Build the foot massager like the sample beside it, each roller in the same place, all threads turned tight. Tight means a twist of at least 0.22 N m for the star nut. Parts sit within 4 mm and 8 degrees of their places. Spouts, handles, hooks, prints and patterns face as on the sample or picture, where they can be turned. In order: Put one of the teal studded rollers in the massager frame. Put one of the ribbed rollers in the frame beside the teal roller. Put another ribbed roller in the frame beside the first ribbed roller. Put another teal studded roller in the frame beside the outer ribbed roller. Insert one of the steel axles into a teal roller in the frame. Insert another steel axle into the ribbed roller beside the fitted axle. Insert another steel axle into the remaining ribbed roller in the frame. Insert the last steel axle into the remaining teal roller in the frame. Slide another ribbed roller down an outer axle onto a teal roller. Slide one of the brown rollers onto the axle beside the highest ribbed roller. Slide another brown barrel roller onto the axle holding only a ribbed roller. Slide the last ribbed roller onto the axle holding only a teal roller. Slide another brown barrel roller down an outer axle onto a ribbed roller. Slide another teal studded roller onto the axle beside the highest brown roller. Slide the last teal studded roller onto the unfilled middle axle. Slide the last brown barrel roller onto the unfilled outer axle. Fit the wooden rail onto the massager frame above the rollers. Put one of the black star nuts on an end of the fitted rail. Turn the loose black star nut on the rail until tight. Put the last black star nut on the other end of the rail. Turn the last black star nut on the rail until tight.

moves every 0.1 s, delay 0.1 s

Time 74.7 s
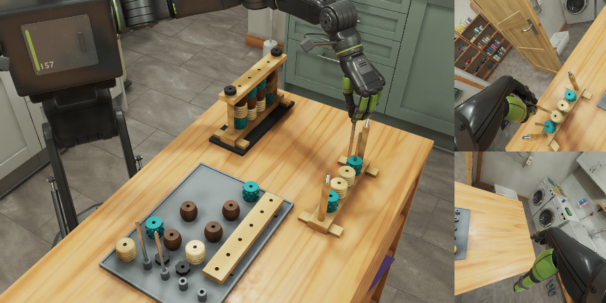C541 R393650403499600501534501406096t515488623i521606624m504606625r487607622l472604602e323642448 L573674478502600496447504585000t515462624i524446625m506449625r490459562l479460556e519634564

L501507502
L499504501
L498501501
L498501501
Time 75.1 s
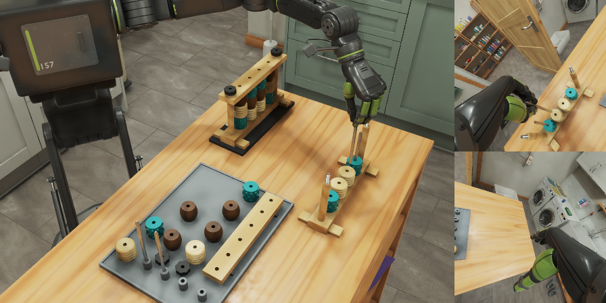C541 R393650403499600501534501406096t515488623i521606624m504606625r487607622l472604602e323642448 L574677479501600496446504584000t515462624i524446625m506449625r490459562l479460556e519635564

hold
hold
hold
hold
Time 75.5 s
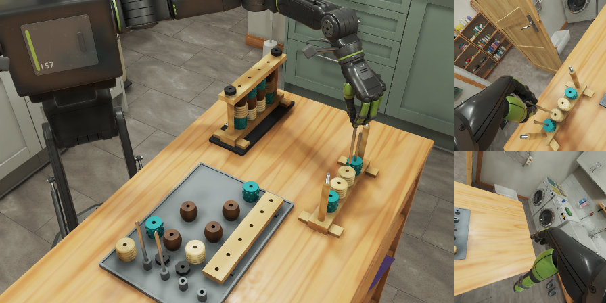C541 R393650403499600501534501406096t515488623i521606624m504606625r487607622l472604602e323642448 L574678479501600496446504584000t515462624i524446625m506449625r490459562l479460556e519635564

hold
L496497500
hold
hold
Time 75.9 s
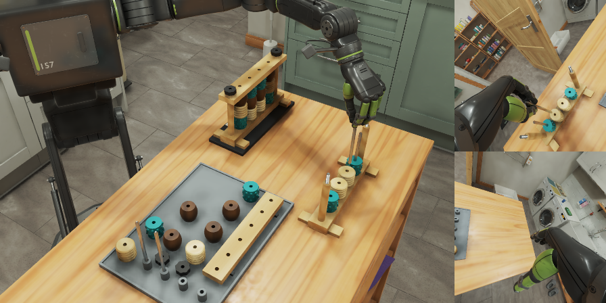C541 R393650403499600501534501406096t515488623i521606624m504606625r487607622l472604602e323642448 L574677478502600496446504584000t515462624i524446625m506449625r490459562l479460556e519635564

hold
L498500501
L498502502
L498505503
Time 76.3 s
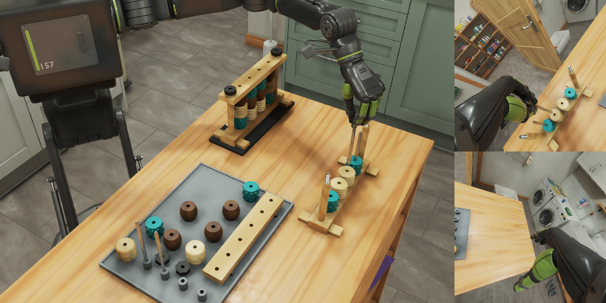C541 R393650403499600501534501406096t515488623i521606624m504606625r487607622l472604602e323642448 L573678478502600496446504584000t515462624i524446625m506449625r490459562l479460556e519635564

L498507503
L498507502
L499507501
L499507501
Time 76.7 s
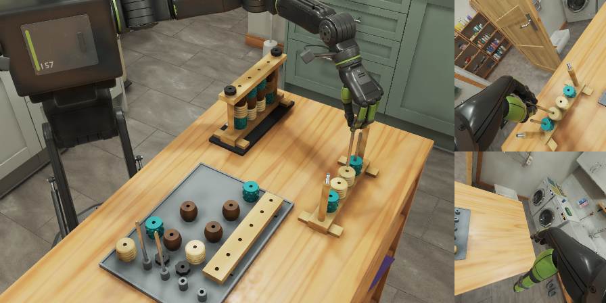C541 R393650403499600501534501406096t515488623i521606624m504606625r487607622l472604602e323642448 L573681479502600496446504584000t515462624i524446625m506449625r490459562l479460556e519637565

L498507501
L498507501
L498507501
L498505501
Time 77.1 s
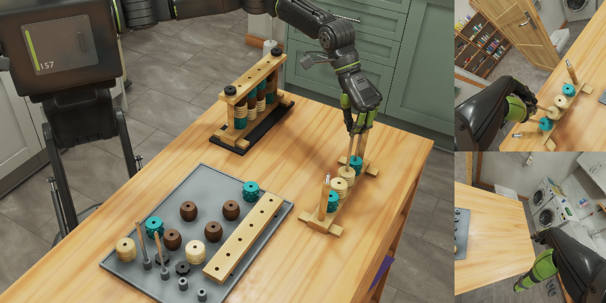C541 R393650403499600501534501406096t515488623i521606624m504606625r487607622l472604602e323642448 L573685479502600496446504584000t515462624i524446625m506449625r490459562l479460556e519638566

L498503500
hold
hold
hold
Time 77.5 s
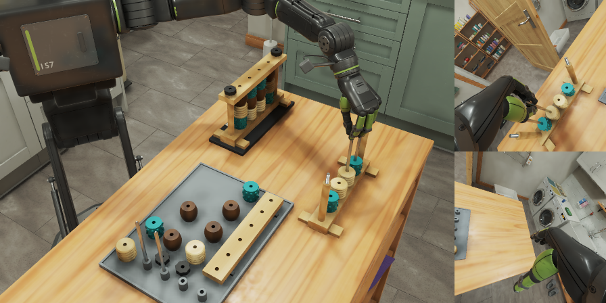C541 R393650403499600501534501406096t515488623i521606624m504606625r487607622l472604602e323642448 L573687479501600496446504584000t515462624i524446625m506449625r490459562l479460556e519638566

L499501500
L499504499
L500510498502501500500
L500514497
L500514497502500500500
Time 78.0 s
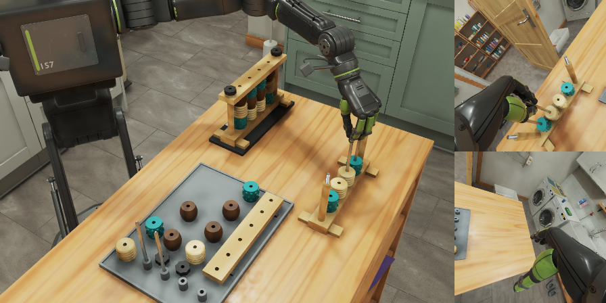C541 R393650403499600501534501406096t515488623i521606624m504606625r487607622l472604602e323642448 L574691478501600498447502585000t515462624i524446625m506449625r490459562l479460556e519639563

L499511500501500500500
L498510501
L498510501e500500496
L498508501
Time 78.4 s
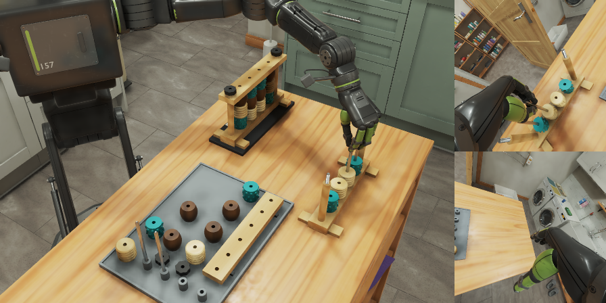C541 R393650403499600501535501406096t515488623i521606624m504606625r487607622l472604602e323642448 L574697478501600499447501585000t515462624i524446625m506449625r490459562l479460556e519640562

L498505501
L498503501
hold
hold
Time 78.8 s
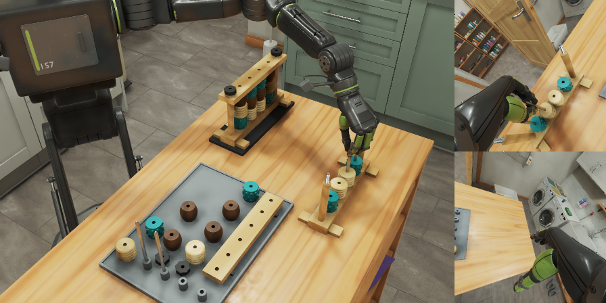C541 R393650403499600501534501406096t515488623i521606624m504606625r487607622l472604602e323642448 L574699478501600499447501585000t515462624i524446625m506449625r490459562l479460556e519640562

hold
Lt501498500i500501500m500501500
L498498501500499500500t500499500i500501500m500501500
Lt500502500i500498500m500498500
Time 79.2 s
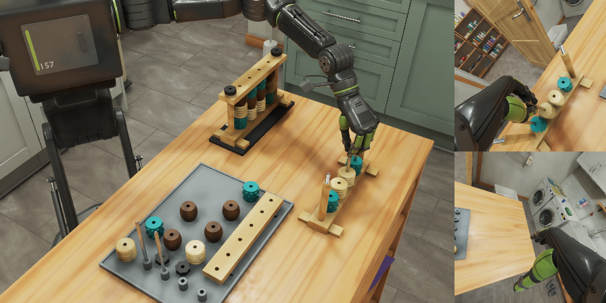C541 R393650403499600501534501406096t515488623i521606624m504606625r487607622l472604602e323642448 L574699478501600499447501585000t515462624i524446626m506448625r490459562l479460556e519640561

L499496501500501500500t500504500i500496500m500495500
L499493501t500511500i501489500m500485501r500500501l500500501
L498489501t500512500i500486500m500484500r500500502l500500502
L498482501t500508500i499490500m500489500
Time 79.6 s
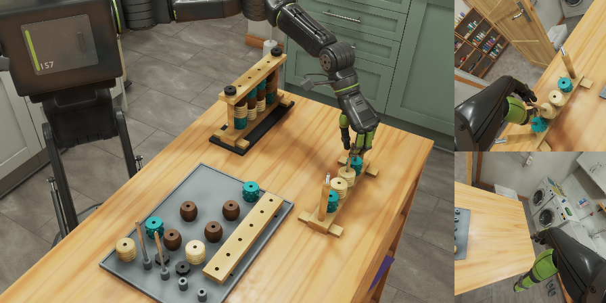C541 R393650403499600501534501406096t515488623i521606624m504606625r487607622l472604602e323642448 L574698478501600499447501585016t515469625i525439626m506438626r490459563l479461557e519640561

L497475500i499496500r500500502l500500502
L490472496
L481472490r500501501
L471475483r500501501
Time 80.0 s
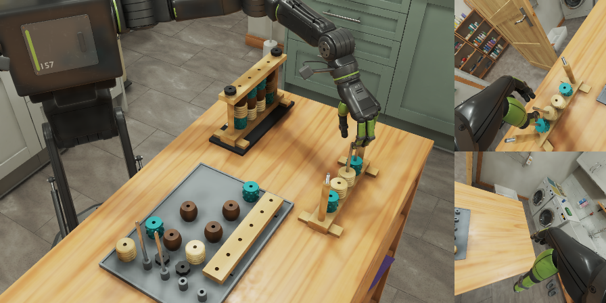C541 R393650403499600501534501406096t515488623i521606624m504606625r487607622l472604602e323642448 L572688476501600499447502585028t515475624i524432625m506431625r490459565l478461559e519638562

L461478477500501500500e498488493
L455482474500502500500e498487489
L453486473e497487487
L452490472500502500500
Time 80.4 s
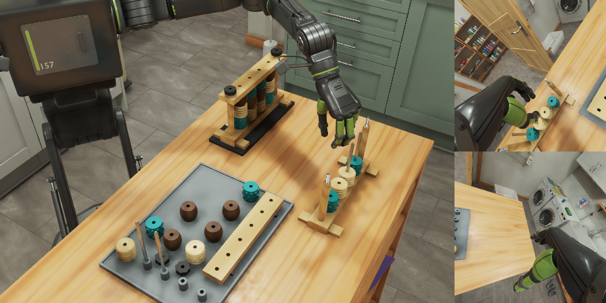C541 R393650402499600501534501406096t515488623i521606624m504606625r487607622l472604602e323642448 L553679465501600499449502586028t515475625i524432625m506431625r490460566l478461559e518632559

L451492472500502500500
L451494472500502500500
L451495472500502500500
L451497472500503500500e492488472
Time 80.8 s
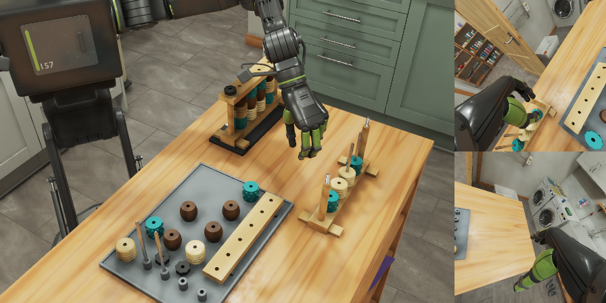C541 R393650403499600501534501406096t515488623i521606624m504606625r487607622l472604602e324642448 L536677453501600499451502587028t515475625i524432625m506431625r490460566l478461559e517629553

L451499473e490487470
L451499473500502500500e488489469
L451500473500502500500e486491467
L450501473500503500500e484491466
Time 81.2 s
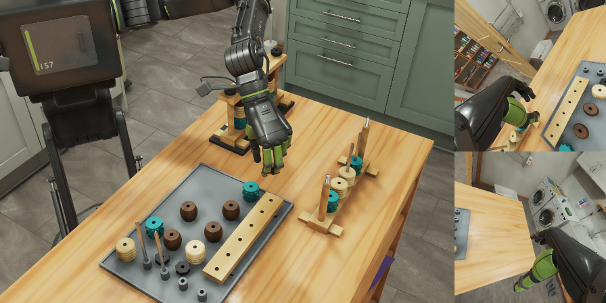C541 R393650402499600501534501406096t515488623i521606624m504606625r487607622l472604602e324642448 L515677441501600499454501589028t515475625i524432625m506431625r490460566l478461559e513624541

L451502474
L451504474500502500500
L451505474500502500500
L451505474499502500500e475498464
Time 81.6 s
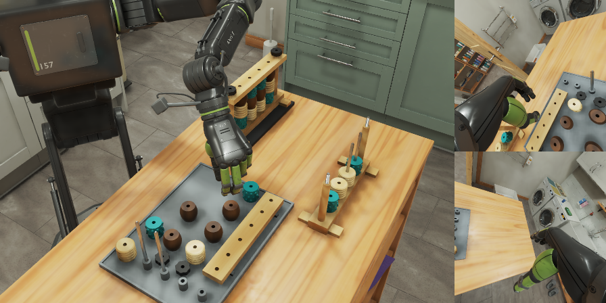C541 R393650402499600501534501406096t515488623i521606624m504606625r487607622l472604602e324642448 L495679429501600500457501590028t515475625i524432625m506431625r490460566l478461559e506621527

L452506474499502500500e472498464
L453508475500502500500
L456508477
L463508482
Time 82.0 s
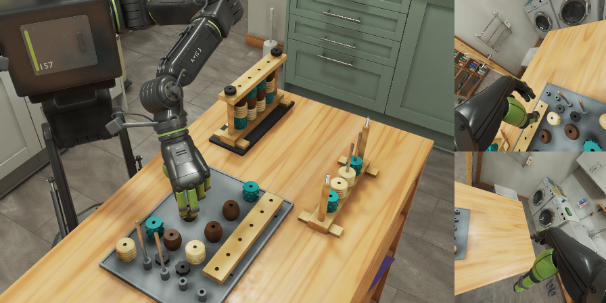C541 R392650402499600501534501406096t515488623i521606624m504606625r487607622l472604602e323642448 L472683416501600500459501591028t515475625i524432625m506431625r490460566l478461559e492621509

L471506486499501500500
L481504491
L490503496e489501491
L496501499
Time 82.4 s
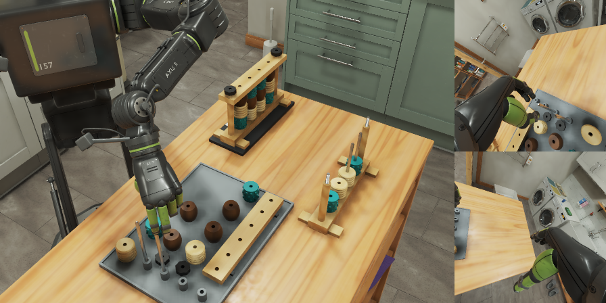C541 R392650402499600501534501406096t515488623i521606624m504606625r487607622l472604602e323642448 L463686411501600500460501592028t515475625i524432625m506431625r490460566l478461559e486623502

L499499501
hold
hold
hold
hold
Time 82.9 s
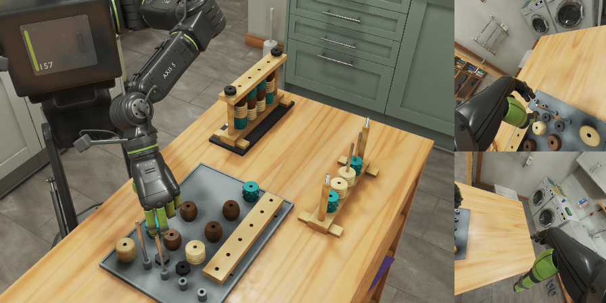C541 R392650402499600501534501406096t515488623i521606624m504606625r487607622l472604602e323642448 L463686411501600499460501592028t515475625i524432625m506431625r490460566l478461559e486622502

L501499502
L502499502
hold
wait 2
L500502501
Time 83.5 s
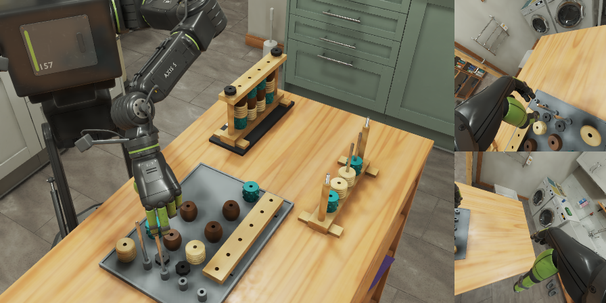C541 R392650402499600501534501406096t515488623i521606624m504606625r487607622l472604602e323642448 L463686411501600499460501592028t515475625i524432625m506431625r490460566l478461559e486622503

L499506501
L499512501
L499517501
L499520501500499500500
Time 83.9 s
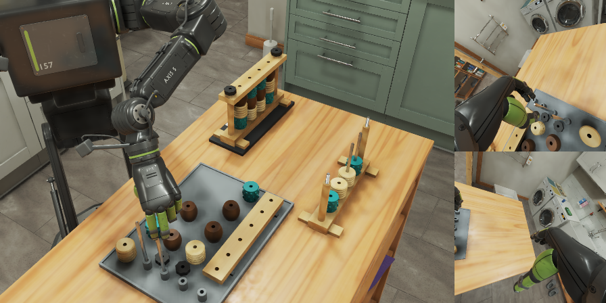C541 R392650402499600501534501406096t515488623i521606624m504606625r487607622l472604602e323642448 L463690411501600499460501592028t515475625i524432625m506431625r490460566l478461559e486624502

L500520501
L500514501
L500508502
L500503502
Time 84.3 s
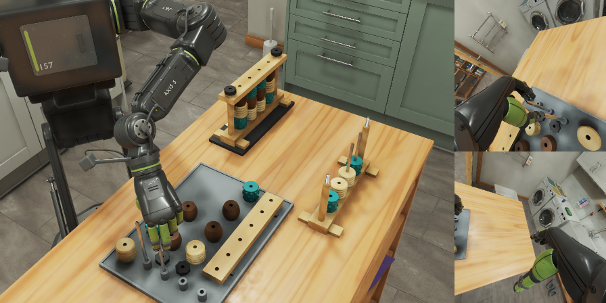C541 R392650402499600501534501406096t515488623i521606624m504606625r487607622l472604602e323642448 L463698410501600499459501591028t515475625i524432625m506431625r490460566l478461559e486629500

hold
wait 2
Lt500495500i500505500m500505500
L500499501500499500500
Lt500495500i500506500m500506500
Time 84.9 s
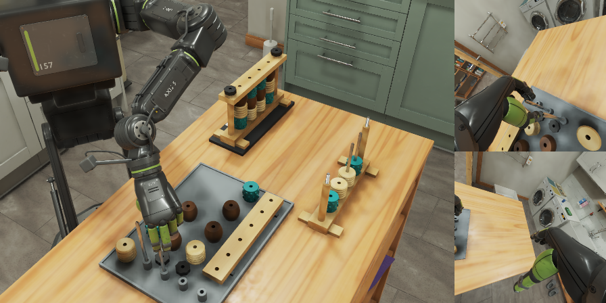C541 R392650402499600501534501406096t515488623i521606624m504606625r487607622l472604602e323642448 L463698410501600499459501591023t515472625i524434626m506434626r490460566l478461559e486629500

Lt500495500i500506500m500506500
Lt500495500i500506500m500506500
Lt500495500i500506500m500506500
Lt500495500i500506500m500506500
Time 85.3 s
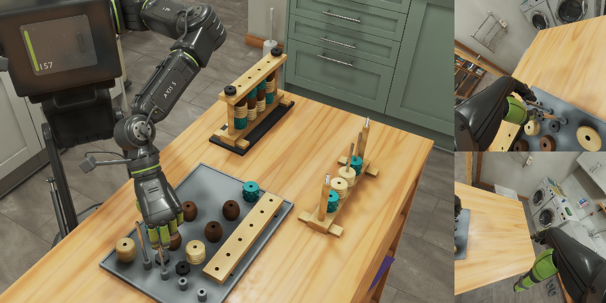C541 R392650402499600501534501406096t515488623i521606624m504606625r487607622l472604602e323642448 L463698410501600499458501591011t515467625i524441626m506440626r490460566l478461559e485629500

Lt500495500i500506500m500506500
L500498501500501500500t500495500i500505500m500506500
Lt500499499i500502499m500501499
Lt500496498i499503498m500501498r500500499l501500499
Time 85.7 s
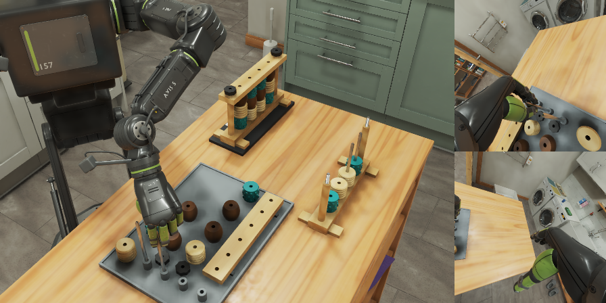C541 R392650402499600501534501406096t515488623i521606624m504606625r487607622l472604602e323642448 L463698410501600500459501591001t516462625i524447626m506447626r490460566l478461559e485629500

Lr500499498l501500498
Lt500494499i500503500m500503500r500500497
Lt500495499m500503500r500500497l500500498
hold
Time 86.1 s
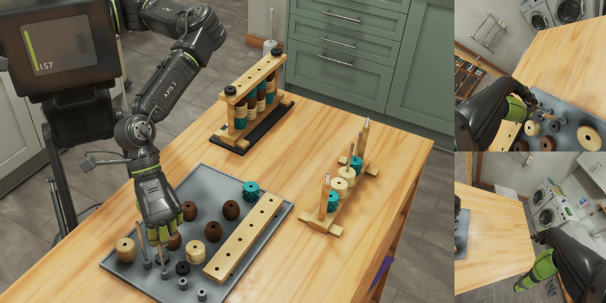C541 R392650402499600501534501406096t515488623i521606624m504606625r487607622l472604602e323642448 L463698410501600500459501591000t515462624i524448626m507447625r490460564l479460558e486629500

hold
L500495502
L500489502
L500481502e497489501
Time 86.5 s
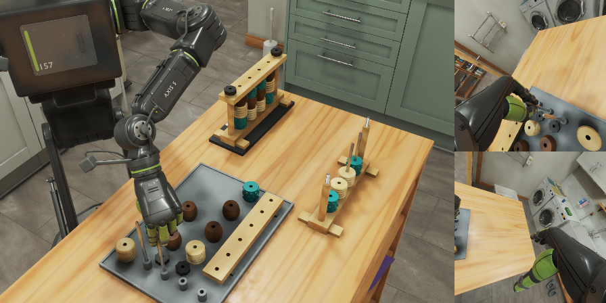C541 R392650402499600501534501406096t515488623i521606624m504606625r487607622l472604602e323642448 L463698410501600500459501591000t515461624i525449626m507447626r490460562l479460556e486629500

L501475502e498488502
L506471505e503488506
L513471509
L525472515
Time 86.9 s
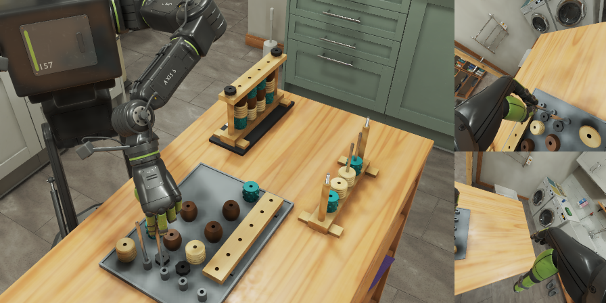C541 R392650402499600501534501406096t515488623i521606624m504606625r487607622l472604602e323642448 L464688411501600499459501591000t515461624i525449626m507447626r490460562l479460556e486623502

L535472520500499500500
L542474524
L545478525500498500500e524493530
L546481526500498500500e522494531
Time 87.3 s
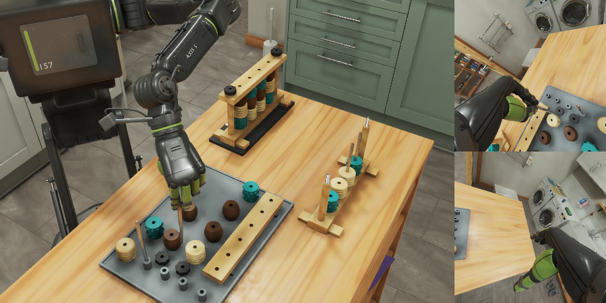C541 R392650402499600501534501406096t515488623i521606624m504606625r487607622l472604602e323642448 L477677419502600499458501591000t515461624i525449626m507447626r490460562l479460556e496619513

L546482526500498500500e521497531
L546484526500498500500
L547486526500498500500
L547488527500498500500
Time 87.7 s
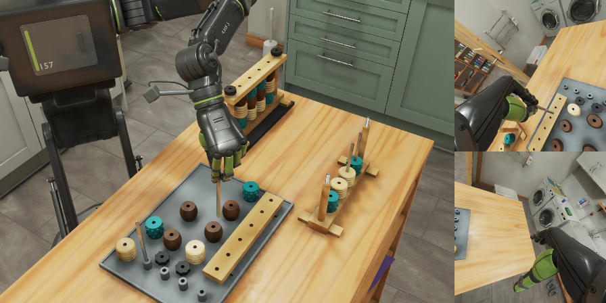C541 R392650402499600501534501406096t515488623i521606624m504606625r487607622l472604602e323642448 L497670430501600499456502590000t515461624i525449626m507447626r490460562l479460556e505618527

L548489527500497500500e514505528
L547491527e512505527
L547493526499498499500e511508525
L547495526499498499500e510510523
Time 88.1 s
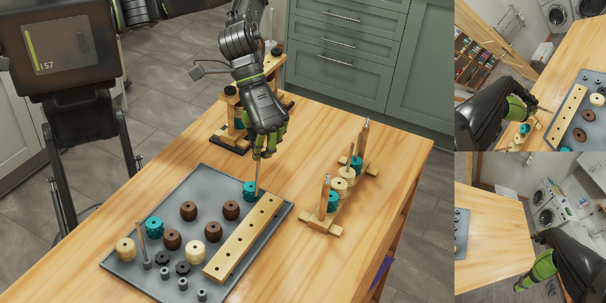C541 R393650403499600501534501406096t515488623i521606624m504606625r487607622l472604602e323642448 L518666441501600498453502588000t515461624i525449626m507447626r490460562l479460556e512620540

L548496527500497500500e508510520
L547498527500497500500e507510517
L546501527e506510516
L545504526500498499500e505510512
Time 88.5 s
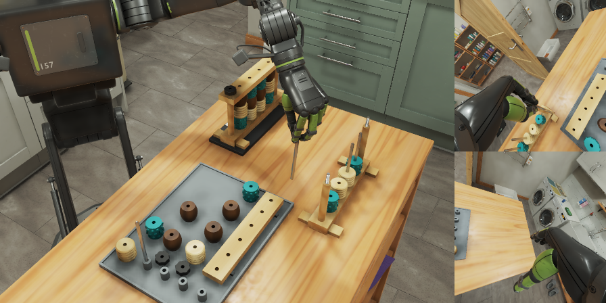C541 R393650403499600501534501406096t515488623i521606624m504606625r487607622l472604602e323642448 L538665452501600498449503586000t515461624i525449626m507447626r490460562l479460556e516625550

L543506524e503509510
L538509522e503509506
L533511519499499500500e502509506
L525513515
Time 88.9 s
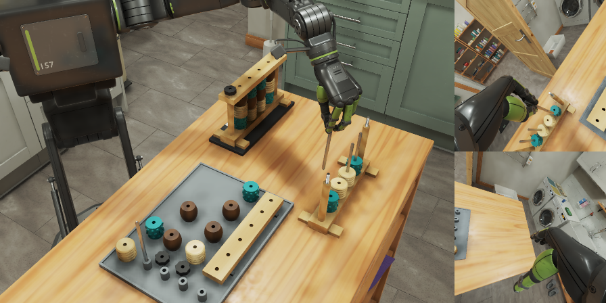C541 R393650403499600501534501406096t515488623i521606624m504606625r487607622l472604602e323642448 L559669464502600498448503585000t515461624i525449626m507447626r490460562l479460556e518630557

L518513511
L510511507500499499500
L505509504
L501507502
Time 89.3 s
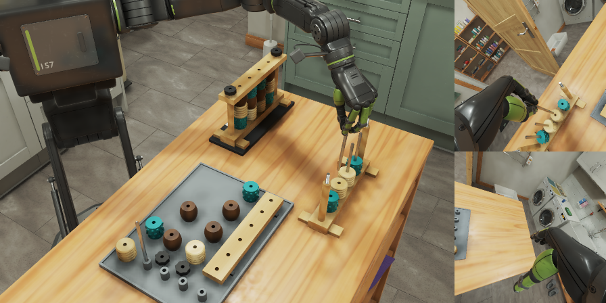C541 R393650403499600501534501406096t515488623i521606624m504606625r487607622l472604602e323642448 L566674468502600497447503585000t515461624i525449626m507447626r490460562l479460556e518632557

L499505501
L498502501
L498501501
hold
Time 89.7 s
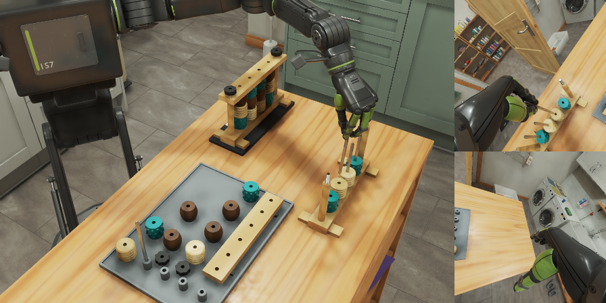C541 R393650402499600501534501406096t515488623i521606624m504606625r487607622l472604602e323642448 L567677468502600497447504585000t515461624i525449626m507447626r490460562l479460556e518633558

hold
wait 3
L497497500
L496497500
hold
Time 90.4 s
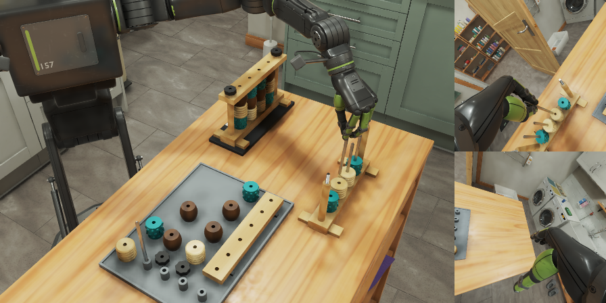C541 R393650403499600501534501406096t515488623i521606624m504606625r487607622l472604602e323642448 L567677468502600497447504585000t515461624i525449626m507447626r490460562l479460556e518633558

hold
L500500501
L500502501
L501505501
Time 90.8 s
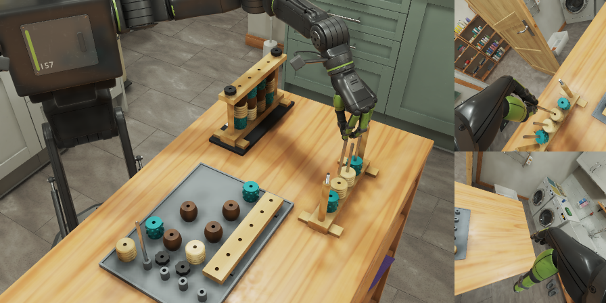C541 R393650403499600501534501406096t515488623i521606624m504606625r487607622l472604602e323642448 L567678468502600497447504584000t515461624i525449626m507447626r490460562l479460556e518633558

L501507501
L500508501
L499507501
L499507501
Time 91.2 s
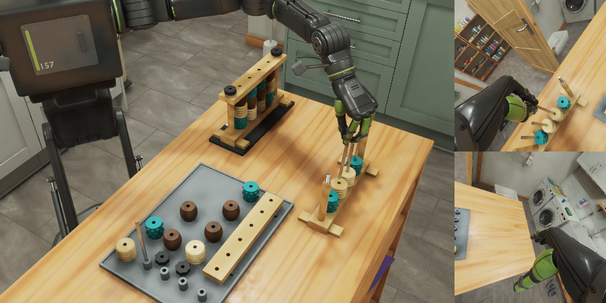C541 R393650403499600501534501406096t515488623i521606624m504606625r487607622l472604602e323642448 L568682468502600497447504584000t515461624i525449626m507447626r490460562l479460556e519635557

L498507501
L498508501
L498507501
L499505501
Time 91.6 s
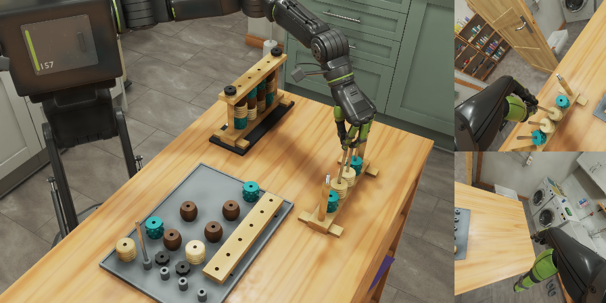C541 R393650403499600501534501406096t515488623i521606624m504606625r487607622l472604602e323642448 L568686468502600497447504585000t515461624i525449626m507447626r490460562l479460556e519636558

L498503501
hold
hold
L499498500
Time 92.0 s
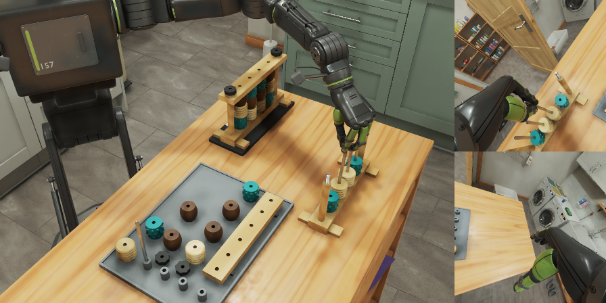C541 R393650403499600501534501406096t515488623i521606624m504606625r487607622l472604602e323642448 L568687468502600497447504584000t515461624i525449626m507447626r490460562l479460556e519637558

hold
hold
L498501501
L497505501
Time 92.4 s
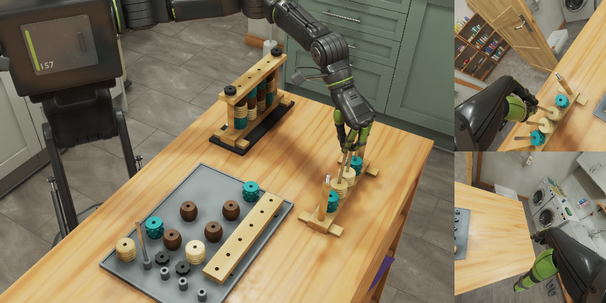C541 R393650403499600501534501406096t515488623i521606624m504606625r487607622l472604602e323642448 L568687468502600497447504584000t515461624i525449626m507447626r490460562l479460556e519637557

L497511501500501499500
L496514500500501498500
L497513500e500501497
L497511500e500500495
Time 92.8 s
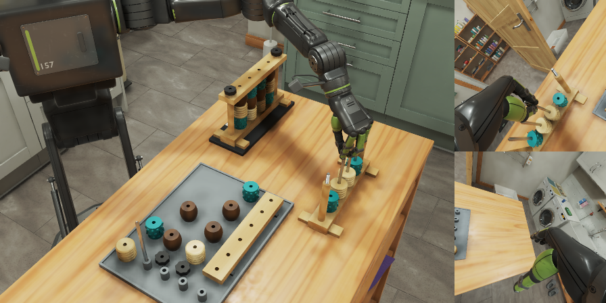C541 R393650403499600501534501406096t515488623i521606624m504606625r487607622l472604602e323642448 L567693468504600497447504585000t515461624i525449626m507447626r490460562l479460556e519638558

L498510500
L498510501
L499508501
L499506501
